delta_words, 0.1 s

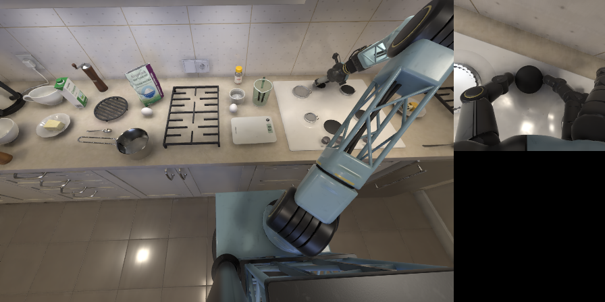R 581 687 866, -12 85 51, 95 -5 31, 59, tips 0 -43 176, 30 124 157, 0 38 178, -30 120 161. Base. Camera 712, 0 87 49, 100 0 0

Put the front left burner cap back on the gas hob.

R right 1 down 2 tipright 1 close 9t500504500i500501500m500495500r500504495 B500500500
